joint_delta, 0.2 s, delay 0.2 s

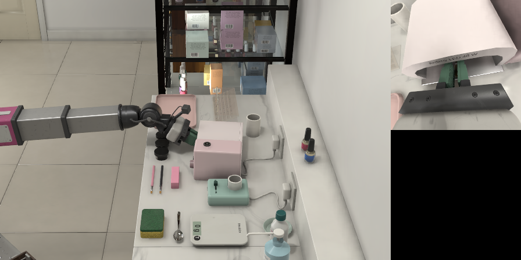R joints -44 96 146 160 -12 -35 -166, 676 679 45, 71 52 -47, 59 -81 0, 10. Camera 1889 -554 1145, -60 61 -52, 71 70 0

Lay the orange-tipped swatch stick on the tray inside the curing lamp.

R503488512512500513501499
